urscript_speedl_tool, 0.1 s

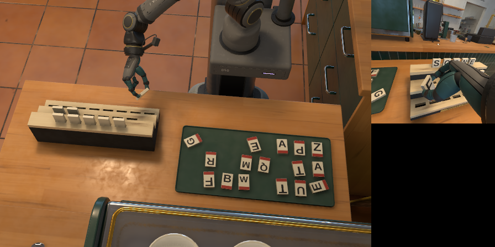R -149 1186 822, 42 78 -46, -66 -8 -75, 18, tips 13 18 104, 13 59 105, 6 38 53. Base. Camera 1334, -1 86 51, 100 1 0

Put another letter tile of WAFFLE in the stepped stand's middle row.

speedl(in_tool([-0.078, 0.170, -0.058, -0.84, 0.43, 0.79]), a=5)
rq_move(247)
set_thumb([0.002, 0.026, -0.015])
set_index([0.001, -0.027, -0.015])
set_middle([0.000, 0.000, 0.000])
set_base([0.000, 0.000, 0.00])
